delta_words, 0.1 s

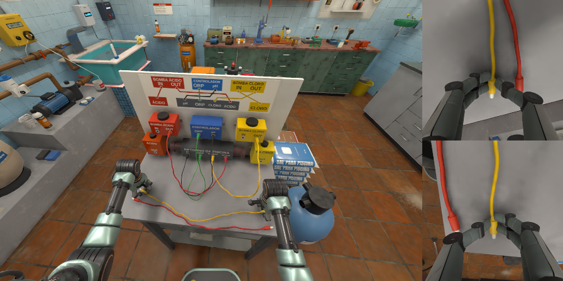R 245 746 258, 7 100 1, -9 0 100, 5, tips 0 -11 144, 12 10 146, -12 13 146. L -346 746 356, -6 100 4, -52 0 -86, 5, tips 0 11 144, 12 -10 145, -12 -13 146. Base. Head 0 46. Camera 762, 0 72 70, 100 0 0

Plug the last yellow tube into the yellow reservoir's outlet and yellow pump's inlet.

R down 2 near 1 tipaway 0 close 5t500530480i500474486m500474487 L down 2 near 1 tipaway 0 close 5t500470481i500524487m500526487 B500500500
